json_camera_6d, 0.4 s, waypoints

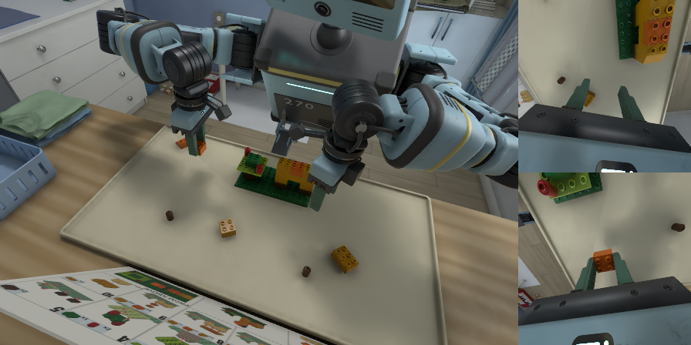R -153 -67 687, -7 68 73, -31 68 -66, 31. L 133 48 571, -7 68 73, 64 -53 55, 52. Base. Camera 552, 6 -69 -72
{"right": {"position": [-0.153, -0.067, 0.687], "rotation": [0.947, 0.276, -0.164, -0.313, 0.679, -0.664], "gripper": 0.031}, "left": {"position": [0.133, 0.048, 0.571], "rotation": [-0.761, -0.507, 0.404, 0.645, -0.528, 0.553], "gripper": 0.052}, "base": [0.000, 0.000, 0.000]}

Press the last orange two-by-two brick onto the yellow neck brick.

{"right": {"position": [-0.010, -0.061, 0.652], "rotation": [0.947, 0.276, -0.165, -0.313, 0.672, -0.671], "gripper": 0.000}, "left": {"position": [0.181, 0.153, 0.555], "rotation": [-0.499, -0.653, 0.570, 0.864, -0.321, 0.388], "gripper": 0.052}, "base": [0.000, 0.000, 0.000]}
